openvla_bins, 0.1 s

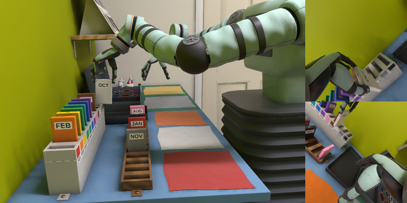R 15 -100 1056, 3 97 25, -100 5 -4, 81, tips 13 -10 103, 18 89 104, 3 90 105. L -168 -74 860, -6 97 24, 100 4 7, 34, tips 13 -7 105, 13 -69 105, 5 -37 53. Base. Camera 345, -3 -97 -25

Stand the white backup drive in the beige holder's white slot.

128 128 128 128 128 128 255 128 128 128 128 128 128 128 128 128 119 129 128 128 128 128 58 128 128 128 128 128 128 128 128 128 128 128 128
